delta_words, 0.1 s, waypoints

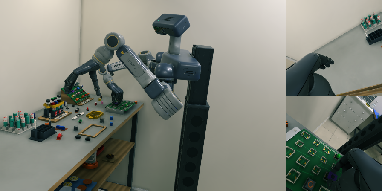R -128 601 1992, -3 100 2, 96 4 -28, 5, tips 15 32 124, 16 60 125, 7 45 63, -10 43 56, -22 42 51. L -208 320 1172, 0 100 0, 100 0 -5, 96, tips 15 12 123, 21 -106 124, 4 -106 125, -13 -107 122, -28 -104 102. Base. Camera 650, 2 26 97, 100 -9 0

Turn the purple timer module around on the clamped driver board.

R right 1 down 5 tipaway 1 tipleft 2 close 5t501511497i502491497m500500500r500500500l500500500 L right 1 tipaway 0 B500500500
